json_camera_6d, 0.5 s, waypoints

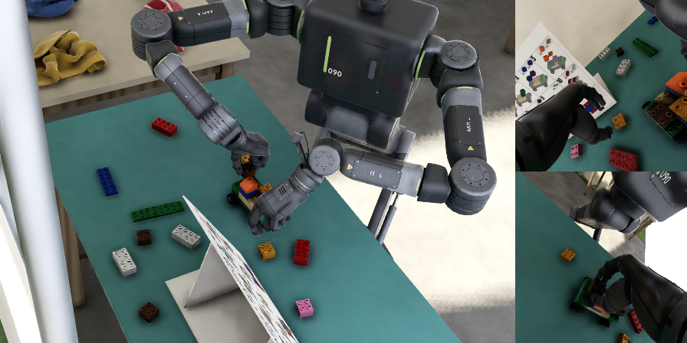R -25 -10 1800, -8 72 69, 82 -35 46, 26, tips 16 26 124, 24 67 125, 6 67 125, -10 43 56, -22 41 51. L 29 122 1672, -8 72 69, 91 -22 34, 45, tips 15 -17 124, 24 -76 125, 6 -77 125, -10 -40 66, -22 -39 60. Base. Camera 1341, 8 -72 -69
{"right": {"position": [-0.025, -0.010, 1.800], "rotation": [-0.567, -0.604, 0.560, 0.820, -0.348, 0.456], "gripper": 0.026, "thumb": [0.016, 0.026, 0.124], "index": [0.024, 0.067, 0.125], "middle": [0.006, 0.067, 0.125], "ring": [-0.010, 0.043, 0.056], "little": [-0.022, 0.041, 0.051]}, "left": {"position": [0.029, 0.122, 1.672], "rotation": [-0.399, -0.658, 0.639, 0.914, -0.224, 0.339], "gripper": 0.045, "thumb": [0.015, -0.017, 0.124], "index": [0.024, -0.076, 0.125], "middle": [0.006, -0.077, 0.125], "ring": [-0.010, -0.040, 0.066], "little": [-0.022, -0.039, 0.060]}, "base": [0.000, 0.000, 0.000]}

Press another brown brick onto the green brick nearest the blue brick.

{"right": {"position": [-0.027, 0.008, 1.817], "rotation": [-0.570, -0.602, 0.559, 0.818, -0.350, 0.457], "gripper": 0.012, "thumb": [0.017, 0.045, 0.118], "index": [0.023, 0.057, 0.122], "middle": [0.006, 0.056, 0.121], "ring": [-0.010, 0.043, 0.056], "little": [-0.022, 0.041, 0.051]}, "left": {"position": [0.029, 0.122, 1.672], "rotation": [-0.399, -0.657, 0.640, 0.914, -0.224, 0.339], "gripper": 0.045, "thumb": [0.015, -0.017, 0.124], "index": [0.024, -0.077, 0.125], "middle": [0.006, -0.077, 0.125], "ring": [-0.010, -0.040, 0.066], "little": [-0.021, -0.039, 0.059]}, "base": [0.000, 0.000, 0.000]}
